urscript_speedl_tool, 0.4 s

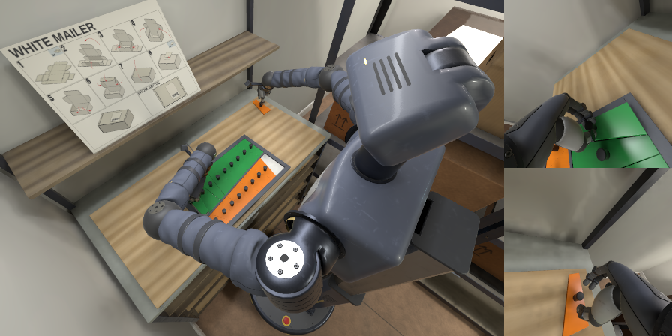R 65 829 1027, 1 100 0, -12 0 99, 36, tips 15 21 124, 23 73 125, 6 72 126, -10 40 66, -22 39 59. L -228 829 419, 0 100 0, 58 0 81, 6, tips 15 -34 124, 24 -57 125, 6 -54 125, -10 -43 56, -22 -42 51. Base. Camera 889, 1 83 56, 100 -1 0

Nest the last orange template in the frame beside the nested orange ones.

speedl(in_tool([0.000, 0.000, 0.006, 0.00, 0.00, 0.00]), a=5) # right
rq_move(158) # right
set_thumb([0.000, 0.000, 0.000]) # right
set_index([0.000, 0.000, 0.000]) # right
set_middle([0.000, 0.000, 0.000]) # right
set_ring([0.000, 0.000, 0.000]) # right
set_little([0.000, 0.000, 0.000]) # right
speedl(in_tool([0.000, 0.000, 0.000, 0.00, 0.00, 0.00]), a=5) # left
rq_move(255) # left
set_thumb([0.000, 0.000, 0.000]) # left
set_index([0.000, 0.000, 0.000]) # left
set_middle([0.000, 0.000, 0.000]) # left
set_ring([0.000, 0.000, 0.000]) # left
set_little([0.000, 0.000, 0.000]) # left
set_base([0.000, 0.000, 0.000])
